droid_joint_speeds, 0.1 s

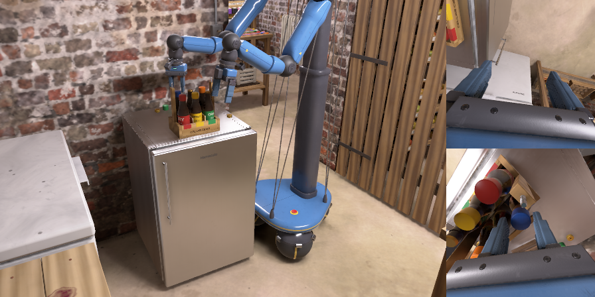R joints -10 43 60 0 -102 139, 667 -117 1063, 1 0 -100, 77 -64 1, 42. L joints 0 28 94 0 -109 0, 621 215 1110, 23 0 -97, 0 100 0, 94. Torso joints 831. Base. Camera 1426 1537 1626, -47 -77 -44, -85 53 -1

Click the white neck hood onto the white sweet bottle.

[0.24, -0.40, 0.90, 0.16, -0.25, -0.01, 0.46, -0.01, 0.00, 0.00, 0.00, 0.00, 0.00, 0.00, 0.000, 0.000, 0.000, 0.00]
